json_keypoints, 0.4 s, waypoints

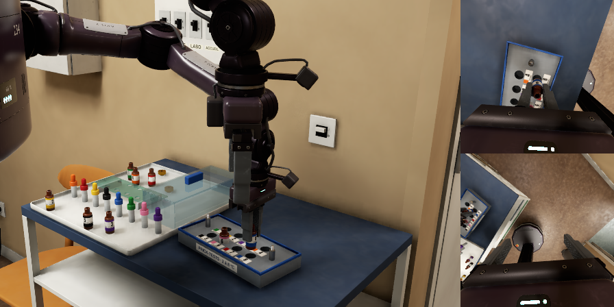R 505 -201 355, 0 0 -100, 0 -100 0, 110. L 564 153 90, 0 0 -100, -65 -76 0, 22. Base. Camera 452 -897 620, 6 95 -31, 100 -5 2
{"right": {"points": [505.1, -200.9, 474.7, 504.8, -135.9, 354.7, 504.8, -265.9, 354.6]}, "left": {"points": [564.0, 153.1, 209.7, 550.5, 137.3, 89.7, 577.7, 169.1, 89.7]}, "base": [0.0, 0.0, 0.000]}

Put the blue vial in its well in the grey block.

{"right": {"points": [504.9, -201.0, 474.7, 504.7, -136.0, 354.7, 504.6, -266.0, 354.7]}, "left": {"points": [563.2, 155.5, 209.9, 556.6, 147.8, 89.9, 569.8, 163.4, 89.9]}, "base": [-0.1, 0.0, 0.000]}
